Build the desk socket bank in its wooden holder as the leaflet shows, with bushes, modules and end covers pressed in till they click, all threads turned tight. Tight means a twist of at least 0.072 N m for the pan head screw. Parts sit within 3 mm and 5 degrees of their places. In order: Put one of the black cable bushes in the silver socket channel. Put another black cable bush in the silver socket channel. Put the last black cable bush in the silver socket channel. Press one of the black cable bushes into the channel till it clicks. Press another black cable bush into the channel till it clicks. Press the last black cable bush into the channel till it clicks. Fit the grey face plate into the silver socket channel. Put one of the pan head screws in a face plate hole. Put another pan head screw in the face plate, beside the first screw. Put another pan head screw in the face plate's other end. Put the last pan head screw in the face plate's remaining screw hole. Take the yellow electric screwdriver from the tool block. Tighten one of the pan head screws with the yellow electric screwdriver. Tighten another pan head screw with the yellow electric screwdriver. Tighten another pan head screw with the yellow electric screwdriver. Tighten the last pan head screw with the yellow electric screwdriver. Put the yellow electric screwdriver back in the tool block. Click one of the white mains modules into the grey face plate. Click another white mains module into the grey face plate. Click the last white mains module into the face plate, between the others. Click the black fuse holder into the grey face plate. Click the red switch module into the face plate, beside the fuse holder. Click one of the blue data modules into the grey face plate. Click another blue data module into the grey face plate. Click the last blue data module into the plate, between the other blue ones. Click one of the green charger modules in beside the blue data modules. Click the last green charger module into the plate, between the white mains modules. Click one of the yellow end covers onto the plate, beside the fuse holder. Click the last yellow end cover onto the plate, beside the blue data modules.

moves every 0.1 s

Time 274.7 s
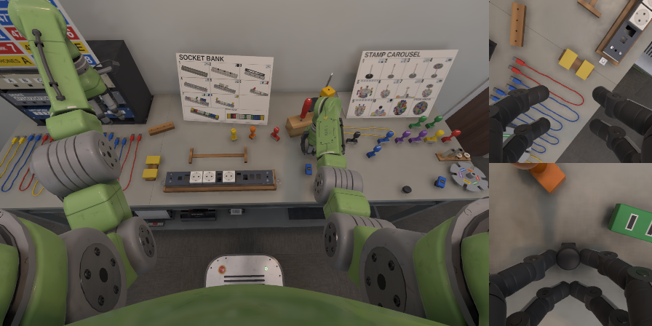C561 R574693375500600500517500401019t518481647i518516647m482504647r482493646e562620299 L402618361500600500554500416041t519528647i518471646m482471647r482528647e432579293

Rt500508497m500489495
hold
R500498499
R500493499
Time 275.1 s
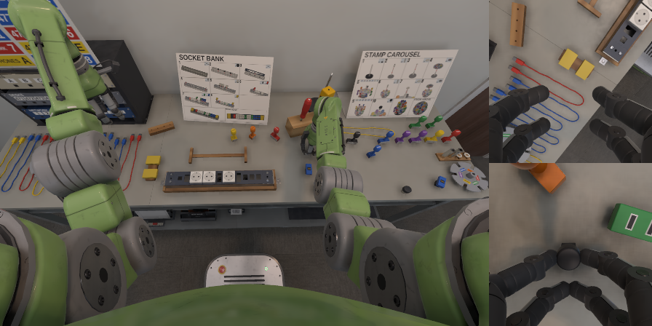C561 R574692375500600500517500401019t518481646i518516647m482504647r482493646e562620299 L402618361500600500554500416041t519528647i518471646m482471647r482528647e432579293

R500478499
R499463499500499500500
R494450497500494500500
R486446494500488500500
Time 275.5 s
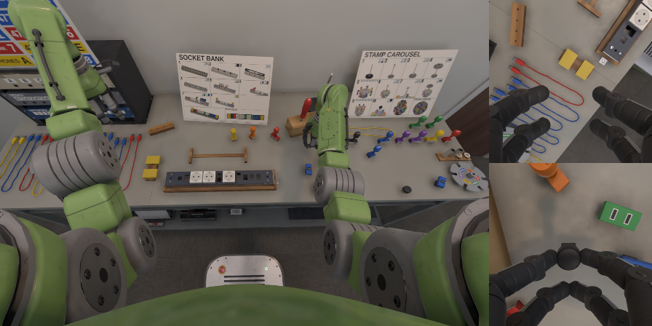C561 R573676375500600501522501403019t518481646i518516647m482504647r482493646e561618298 L402618361500600500554500416041t519528647i518471646m482471647r482528647e431579293

R468457490500477500500
R451475486499468500500
R442488482499463500500
R440492482499462500500
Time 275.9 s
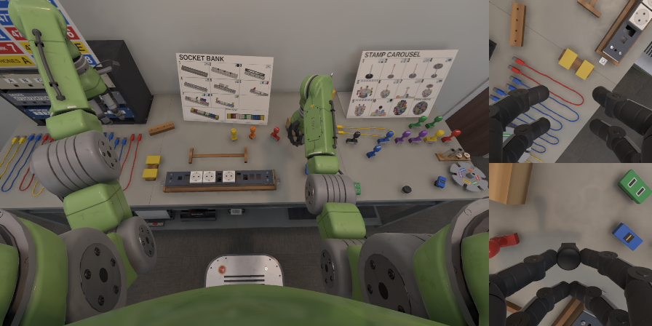C561 R553667369500600501562501422019t518481646i518516647m482504647r482493646e554616293 L402618361500600500554500416041t519528647i518471646m482471647r482528647e432579293

R439494482499461500500
R439495482499461500500
R440496481499462501500
R441496482499462501500
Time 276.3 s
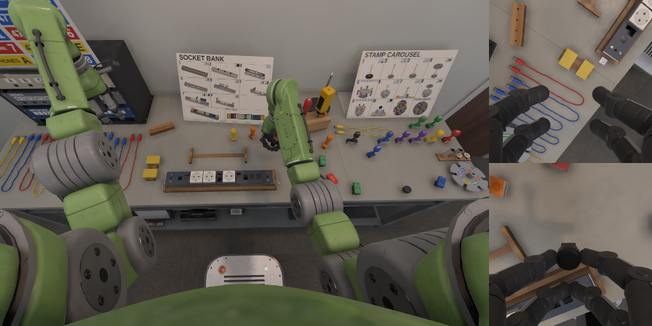C561 R528665362501600500594500466019t518481646i518516647m482504647r482493646e545616288 L402618361500600500554500416041t519528647i518471646m482471647r482528647e432579293

R441497482499462501500
R440499482500463501500
R441499482500463501500
R441500482500463500500
